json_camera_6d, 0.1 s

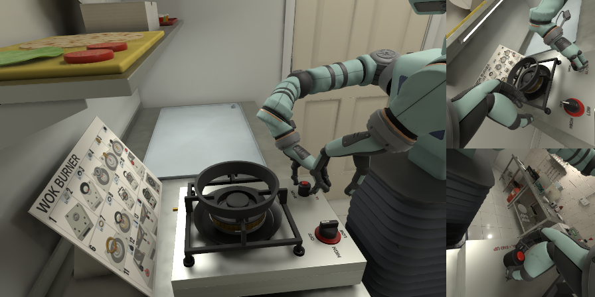R 213 97 722, 4 89 46, 68 31 -66, 36, tips 12 15 104, 20 63 105, 5 63 105. L 193 64 465, 4 89 46, 88 19 -44, 22, tips 13 -22 104, 20 -56 105, 5 -56 105. Base. Camera 537, -4 -88 -47
{"right": {"position": [0.213, 0.097, 0.722], "rotation": [0.732, -0.342, 0.589, 0.680, 0.314, -0.662], "gripper": 0.036, "thumb": [0.012, 0.015, 0.104], "index": [0.020, 0.063, 0.105], "middle": [0.005, 0.063, 0.105]}, "left": {"position": [0.193, 0.064, 0.465], "rotation": [0.472, -0.426, 0.772, 0.880, 0.188, -0.435], "gripper": 0.022, "thumb": [0.013, -0.022, 0.104], "index": [0.020, -0.056, 0.105], "middle": [0.005, -0.056, 0.105]}, "base": [0.000, 0.000, 0.000]}

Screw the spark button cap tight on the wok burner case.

{"right": {"position": [0.214, 0.097, 0.721], "rotation": [0.585, -0.399, 0.706, 0.810, 0.244, -0.534], "gripper": 0.035, "thumb": [0.012, 0.016, 0.104], "index": [0.020, 0.064, 0.105], "middle": [0.005, 0.063, 0.105]}, "left": {"position": [0.193, 0.064, 0.464], "rotation": [0.473, -0.426, 0.771, 0.880, 0.190, -0.435], "gripper": 0.021, "thumb": [0.013, -0.023, 0.104], "index": [0.020, -0.056, 0.105], "middle": [0.005, -0.057, 0.105]}, "base": [0.000, 0.000, 0.000]}
